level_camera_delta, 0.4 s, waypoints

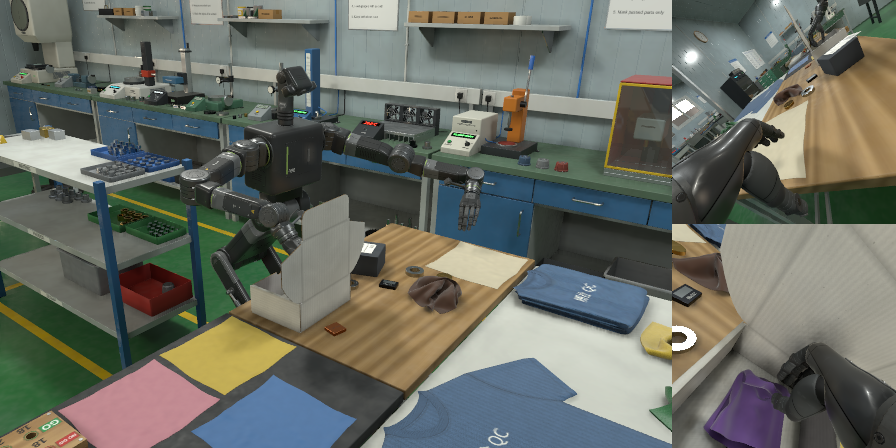R -70 751 1459, 7 100 -6, 80 -9 -60, 20, tips 15 30 124, 21 64 125, 4 65 125, -13 65 122, -28 66 109. L 485 779 1972, -12 94 -33, 28 35 89, 96, tips 15 10 123, 21 -102 126, 4 -103 125, -13 -104 122, -28 -102 103. Base. Camera 1659, 0 36 93, 100 -1 0

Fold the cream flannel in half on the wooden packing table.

R486446527507500508501t500500500i500500500m500500500r500500500l500500500 L500500500500500500500t500500500i500499500r500500500l500500500 B500500500
